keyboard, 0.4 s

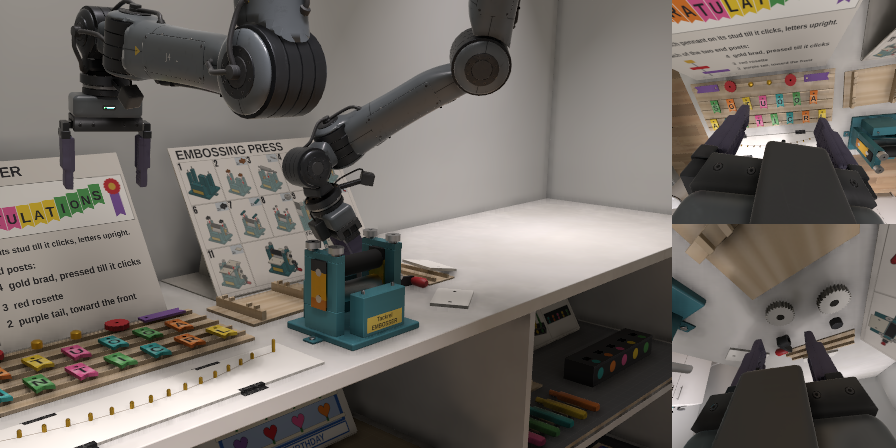R 42 351 1395, 44 87 23, -43 -1 90, 57. L -337 160 1120, -7 99 7, 88 3 47, 94. Base. Camera 413, 0 20 98, 100 -1 0

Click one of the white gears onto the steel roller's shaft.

R> a2 f6 q1
